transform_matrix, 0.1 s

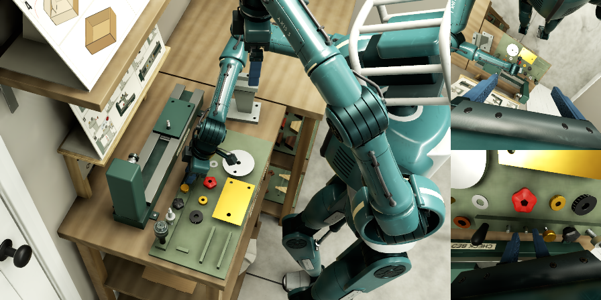R 486 -105 50, 29 0 -96, 1 100 0, 27. L 349 -49 563, 0 0 -100, 0 100 0, 110. Base. Camera 456 743 1324, -5 -59 -80, -100 3 4
right matrix: -0.956 0.007 0.293 0.486 0.006 1.000 -0.002 -0.105 -0.293 -0.001 -0.956 0.050; gripper: 0.027
left matrix: -1.000 0.000 0.000 0.349 0.000 1.000 0.000 -0.049 0.000 0.000 -1.000 0.563; gripper: 0.110
base: 0.000 0.000 0.000

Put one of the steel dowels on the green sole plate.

right matrix: -0.957 0.006 0.289 0.485 0.007 1.000 0.000 -0.105 -0.289 0.002 -0.957 0.048
left matrix: -1.000 0.000 0.000 0.349 0.000 1.000 0.000 -0.048 0.000 0.000 -1.000 0.563
